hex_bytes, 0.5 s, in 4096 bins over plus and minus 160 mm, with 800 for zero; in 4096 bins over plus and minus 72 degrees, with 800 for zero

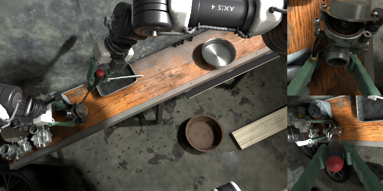R -179 561 284, -54 83 -14, 75 55 38, 26. L -344 778 217, 34 94 7, 21 0 -98, 42. Camera 805, -5 93 37, 100 5 0

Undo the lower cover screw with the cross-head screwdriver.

8248027F98087FBE60FF4800800800800800800BB2
